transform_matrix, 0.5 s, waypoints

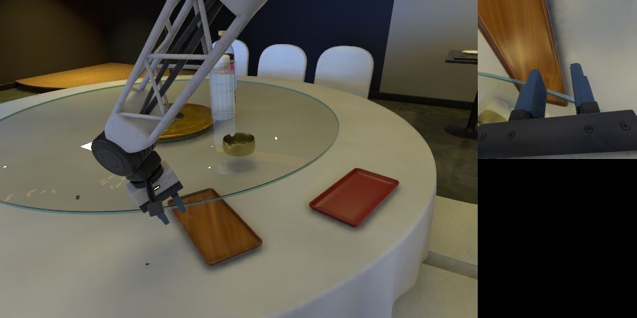R 761 498 77, 10 -34 -93, -26 90 -36, 33. Camera 143 469 490, 88 -18 -44, -21 -98 -3
matrix: -0.961 -0.259 0.097 0.761 -0.277 0.897 -0.344 0.498 0.002 -0.357 -0.934 0.077; gripper: 0.033

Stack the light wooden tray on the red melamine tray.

matrix: -0.960 -0.263 0.099 0.764 -0.281 0.897 -0.342 0.491 0.001 -0.356 -0.934 0.057; gripper: 0.021
